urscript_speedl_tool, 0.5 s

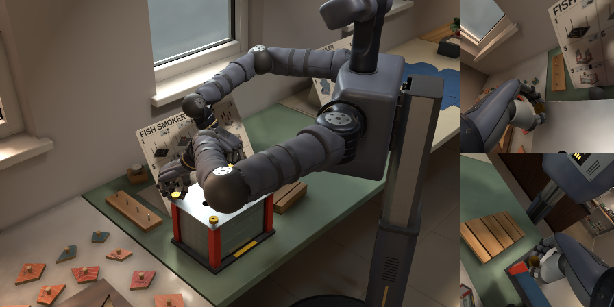R -12 876 1353, 0 100 1, 94 0 -33, 20, tips 15 29 125, 24 64 126, 7 64 126, -10 40 66, -21 39 59. L -168 877 1200, 0 100 0, 96 0 -29, 19, tips 15 -29 125, 24 -63 126, 6 -63 126, -10 -40 66, -22 -39 59. Base. Camera 1062, -1 53 85, 100 1 0

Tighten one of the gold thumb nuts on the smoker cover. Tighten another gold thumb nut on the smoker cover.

speedl(in_tool([0.002, 0.001, 0.001, -0.01, 0.00, 1.32]), a=5) # right
rq_move(248) # right
set_thumb([0.003, 0.025, -0.008]) # right
set_index([-0.001, -0.012, -0.003]) # right
set_middle([-0.002, -0.012, -0.004]) # right
set_ring([0.000, 0.000, -0.010]) # right
set_little([0.001, 0.000, -0.009]) # right
speedl(in_tool([-0.001, 0.001, 0.000, -0.01, 0.00, 1.34]), a=5) # left
rq_move(249) # left
set_thumb([0.002, -0.018, -0.005]) # left
set_index([-0.002, 0.009, -0.003]) # left
set_middle([0.000, 0.008, -0.003]) # left
set_ring([0.000, 0.000, -0.009]) # left
set_little([0.002, 0.000, -0.007]) # left
set_base([0.000, 0.000, 0.000])
